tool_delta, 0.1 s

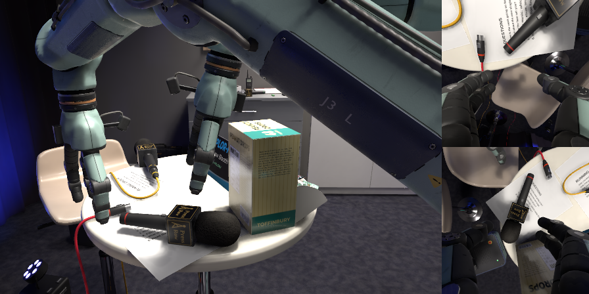R -45 226 579, -25 97 3, -2 -4 100, 88, tips 0 -56 176, 15 54 178, -15 54 178. L -248 288 578, 0 100 0, 58 0 -82, 87, tips 0 56 177, 15 -54 178, -15 -54 178. Camera 1296, 0 31 95, 100 2 0

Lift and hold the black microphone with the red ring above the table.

R510501535496503523501t500499501i500501500m500501500 L504487515500500514501t500501500i500500500m500500500
